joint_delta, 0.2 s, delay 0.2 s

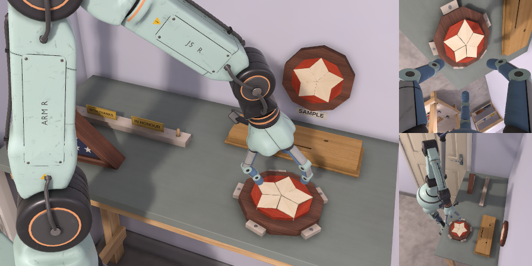R joints 33 -5 126 13 30 -6, 351 -222 1032, 33 -18 -93, 75 -54 37, 90, tips 0 -53 146, 46 26 146, -46 26 146. Torso joints 235. Base. Camera -283 -524 1621, 62 51 -59, 64 -77 1

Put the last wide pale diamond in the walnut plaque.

done
